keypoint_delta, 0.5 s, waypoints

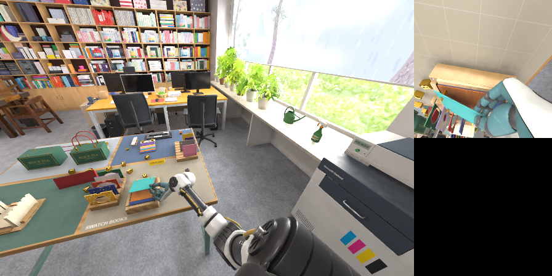R -295 625 484, -98 -5 22, -10 97 -23, 0, tips 15 37 125, 24 52 126, 6 52 125, -10 41 60, -22 40 55. Base. Head -46 32. Camera 712, 0 54 84, 100 0 0

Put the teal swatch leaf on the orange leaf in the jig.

R502499492500500500500500500t500499500i500501500m500501500r500500500l500500500 B500500500 E501500
